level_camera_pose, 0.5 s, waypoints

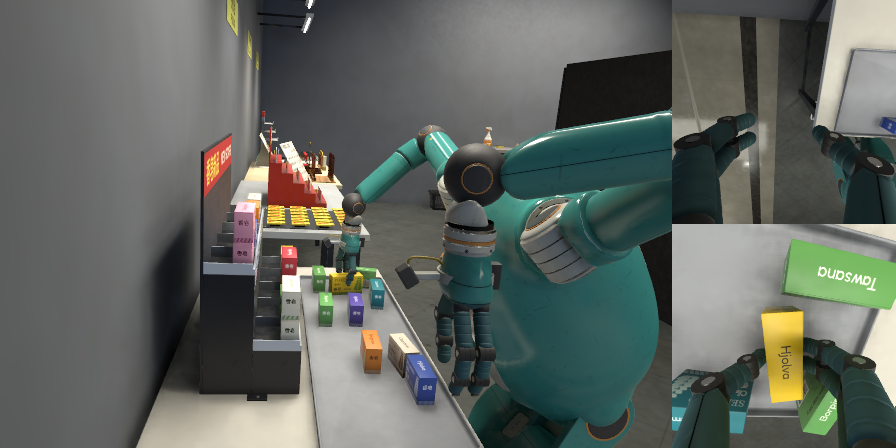R 62 517 1588, -3 100 9, -30 -10 95, 33, tips 0 -26 146, 12 25 147, -12 24 147. L 163 301 600, 0 100 0, -11 0 99, 62, tips 0 40 145, 12 -39 146, -12 -39 146. Base. Camera 1293, 1 21 98, 100 -6 0
R516629647497600509470490595033t500500500i500500500m500500500 L541575400500600500489500599062t500500500i500500500m500500500 B500500500

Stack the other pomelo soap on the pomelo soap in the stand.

R515607645494600508441490580017t500510497i500493498m500492497 Lt500499501i500501500m500501500
